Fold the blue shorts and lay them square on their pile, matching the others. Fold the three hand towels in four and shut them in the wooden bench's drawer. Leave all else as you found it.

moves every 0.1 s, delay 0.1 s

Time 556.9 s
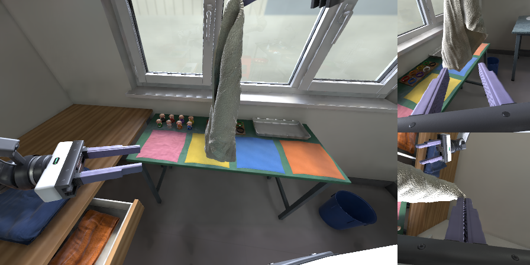C541 R517493324407538496462407499002e616521288 L463571304590524536538500407056e368551213 E488542

L499500500 B501500565
R499500500 B501500569
B501500573
B501500577
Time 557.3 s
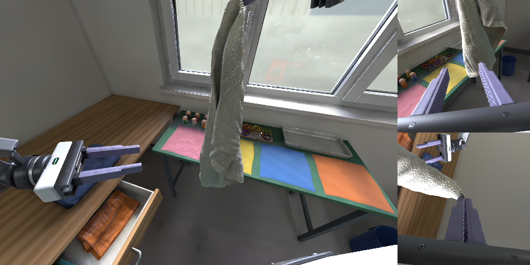C542 R517493324407538496462407499002e616521288 L462571304590524536538500407056e368550212 E488542

B501500580
B501500581
B501500582
B501500583
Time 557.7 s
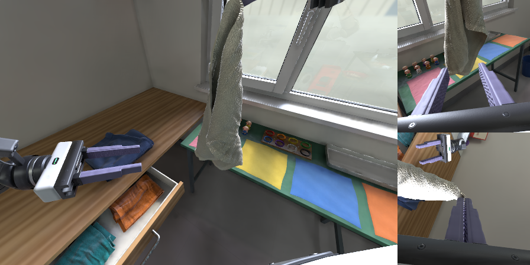C542 R517493324407538496462407499002e616521288 L462571304590524536538500407056e368550212 E488542

B501501583
B501501582
B501500581
B501500579
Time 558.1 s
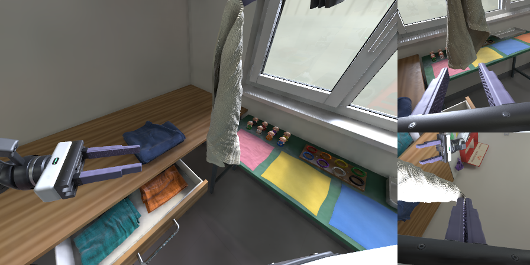C542 R517493324407538496462407499002e617521288 L462571304590524536538500407056e368550212 E488542

B501500577
B501500573
R500500500501500500500 B501500569
B500500565
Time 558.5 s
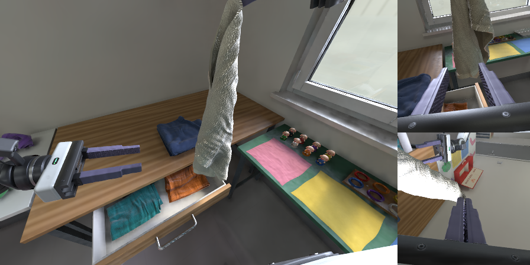C542 R517493324407538496462407499002e616521288 L462571304590524536538500407056e368550212 E488542

B500500560
B501500554
B501500548
B501500542
